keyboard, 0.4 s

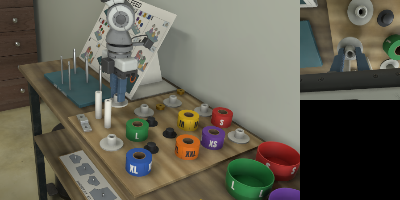R -60 427 865, -1 100 0, 61 0 -80, 23. Camera 1319, 3 45 89, 100 -7 0

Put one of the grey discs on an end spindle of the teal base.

> a32 r57 w50 x7
